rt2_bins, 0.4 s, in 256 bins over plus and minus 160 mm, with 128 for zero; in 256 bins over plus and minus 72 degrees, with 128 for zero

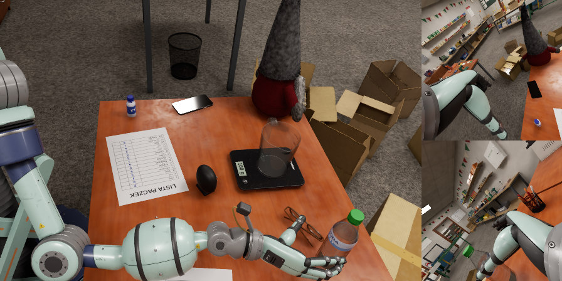R 327 -855 206, 91 -38 -15, -38 -92 0, 96, tips 15 -12 123, 21 106 124, 4 106 125, -13 107 122. L 522 -28 483, 0 0 -100, -100 0 0, 96, tips 15 12 123, 21 -106 124, 4 -106 125, -13 -107 122. Camera -163 -846 866, 62 37 -70, 58 -81 9

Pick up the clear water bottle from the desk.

0 143 121 109 128 128 128 0 128 128 128 128 128 128 128 128 128 128 128 128 128 128 128 128 128 128 0 128 128 128 128 128 128 128 128 128 128 128 128
